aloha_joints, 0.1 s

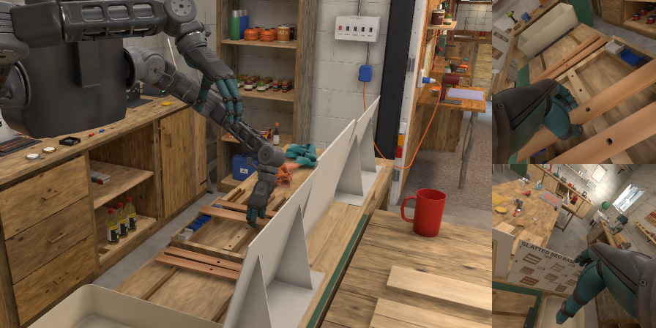R joints 121 17 -100 84 -95 77 -112, 592 9 590, 0 0 -100, 100 0 0, 96, tips 15 -12 123, 21 106 124, 4 106 125, -13 107 122. L joints -11 60 -11 94 83 -65 -72, 364 433 91, -10 19 -98, -28 94 21, 32, tips 15 -24 124, 23 -71 125, 6 -70 125, -10 -43 56. Torso joints 602. Base. Camera 1317 -745 866, -61 71 -35, 76 65 2
[-0.184, 1.048, -0.190, 1.643, 1.445, -1.135, -1.261, 0.33, 0.015, -0.024, 0.124, 0.023, -0.071, 0.125, 0.006, -0.070, 0.125, -0.010, -0.043, 0.056, 2.111, 0.293, -1.751, 1.469, -1.652, 1.352, -1.948, 1.00, 0.015, -0.012, 0.123, 0.021, 0.106, 0.124, 0.004, 0.106, 0.125, -0.013, 0.107, 0.122, 0.602, 0.000, 0.000, 0.000]

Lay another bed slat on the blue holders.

[-0.182, 1.034, -0.200, 1.632, 1.430, -1.117, -1.270, 0.18, 0.017, -0.056, 0.112, 0.022, -0.054, 0.120, 0.005, -0.053, 0.119, -0.010, -0.043, 0.056, 2.111, 0.293, -1.751, 1.468, -1.652, 1.352, -1.948, 1.00, 0.015, -0.012, 0.123, 0.021, 0.106, 0.124, 0.004, 0.106, 0.125, -0.013, 0.107, 0.122, 0.602, 0.000, 0.000, 0.000]
